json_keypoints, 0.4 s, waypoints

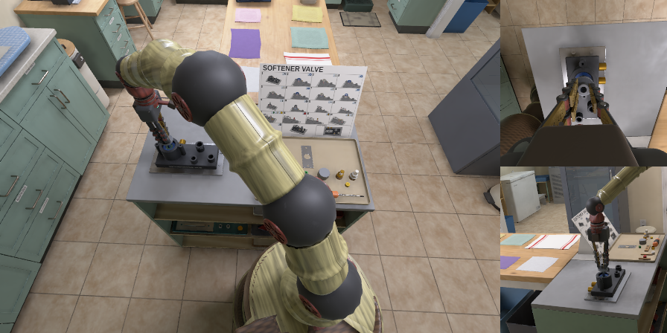R 672 292 159, 0 0 -100, 93 -36 0, 23. Camera 44 174 861, 49 -17 -86, -32 -95 0
{"arm": {"points": [672.6, 292.7, 278.6, 652.2, 299.9, 158.6, 692.3, 284.4, 158.5]}}

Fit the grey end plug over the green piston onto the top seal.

{"arm": {"points": [671.9, 293.0, 252.1, 653.2, 299.6, 132.2, 690.0, 285.3, 132.1]}}
